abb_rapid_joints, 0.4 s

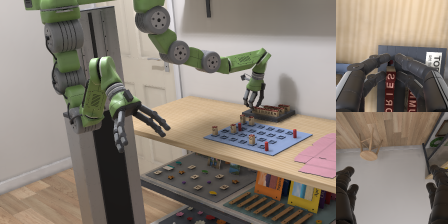R joints 8 -11 40 109 148 114 47, 567 -238 1083, 71 0 -71, 0 100 0, 126, tips 18 -74 147, 18 74 147, -18 74 147, -18 -74 147. L joints 80 31 24 36 127 115 -24, 107 731 857, -27 -3 -96, -9 100 -1, 6, tips 18 12 147, 18 -10 146, -18 -18 146, -18 15 147. Torso joints 766. Base. Camera 1615 -940 1518, -76 58 -28, 63 77 -10
T_ROB_R: MoveAbsJ [7.8,-11.3,40.5,109.0,147.6,114.5,46.9], vmax, fine, tool0;
T_ROB_R: g_MoveTo 126.1;
T_ROB_R: Set_thumb [18.4,-73.8,146.7];
T_ROB_R: Set_index [18.4,73.7,146.7];
T_ROB_R: Set_middle [-18.4,73.7,146.7];
T_ROB_R: Set_ring [-18.4,-73.7,146.7];
T_ROB_L: MoveAbsJ [80.2,30.5,23.6,35.6,126.7,115.2,-23.8], vmax, fine, tool0;
T_ROB_L: g_MoveTo 6.1;
T_ROB_L: Set_thumb [18.4,12.0,146.6];
T_ROB_L: Set_index [18.4,-10.1,146.3];
T_ROB_L: Set_middle [-18.4,-17.8,146.4];
T_ROB_L: Set_ring [-18.4,14.8,146.7];
Set_torso [765.5];
Set_base [0.0,0.0,0.0];

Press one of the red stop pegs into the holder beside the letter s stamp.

T_ROB_R: MoveAbsJ [7.9,-11.2,40.4,108.9,147.8,114.5,46.9], vmax, fine, tool0;
T_ROB_L: MoveAbsJ [77.4,22.7,33.5,39.8,120.8,125.3,-28.5], vmax, fine, tool0;
T_ROB_L: g_MoveTo 21.5;
T_ROB_L: Set_thumb [18.4,18.6,146.7];
T_ROB_L: Set_index [18.4,-18.7,146.8];
T_ROB_L: Set_middle [-18.4,-18.8,146.3];
T_ROB_L: Set_ring [-18.4,18.9,146.5];
Set_base [-0.1,0.0,0.0];
